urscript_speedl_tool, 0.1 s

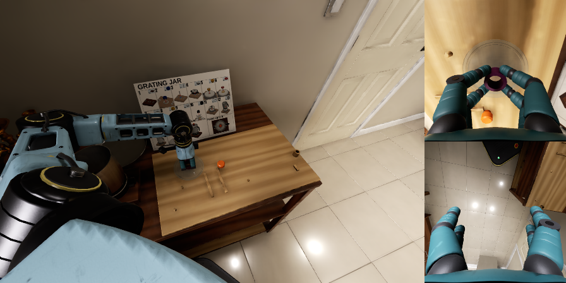R 420 136 23, 0 100 0, -48 0 88, 112, tips 19 -66 131, 19 66 131, -19 66 131, -19 -66 131. L -100 581 387, 0 100 0, -22 0 97, 13, tips 19 15 130, 19 -14 130, -19 -16 131, -19 17 130. Base. Head 33 49. Camera 628, 0 75 66, 100 0 0

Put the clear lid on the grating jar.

speedl(in_tool([0.000, 0.000, 0.000, 0.00, 0.00, 0.00]), a=5) # right
rq_move(0) # right
set_thumb([0.000, 0.000, 0.000]) # right
set_index([0.000, 0.000, 0.000]) # right
set_middle([0.000, 0.000, 0.000]) # right
set_ring([0.000, 0.000, 0.000]) # right
speedl(in_tool([0.006, -0.001, -0.073, 0.00, 0.00, 0.00]), a=5) # left
rq_move(255) # left
set_thumb([-0.006, -0.012, -0.002]) # left
set_index([0.000, 0.011, -0.001]) # left
set_middle([0.000, 0.011, 0.001]) # left
set_ring([0.000, -0.010, -0.010]) # left
set_base([0.000, 0.000, 0.00])
set_head([0.00, 0.00])
